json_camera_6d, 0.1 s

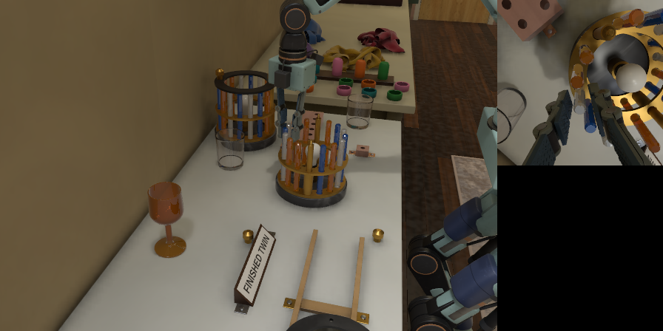R 100 -86 1182, 0 86 51, 81 30 -51, 26. Base. Camera 669, 0 -86 -51
{"arm": {"position": [0.100, -0.086, 1.182], "rotation": [0.593, -0.408, 0.694, 0.805, 0.301, -0.511], "gripper": 0.026}, "base": [0.000, 0.000, 0.000]}

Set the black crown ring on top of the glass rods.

{"arm": {"position": [0.100, -0.093, 1.178], "rotation": [0.593, -0.408, 0.694, 0.805, 0.301, -0.511], "gripper": 0.026}, "base": [0.000, 0.000, 0.000]}
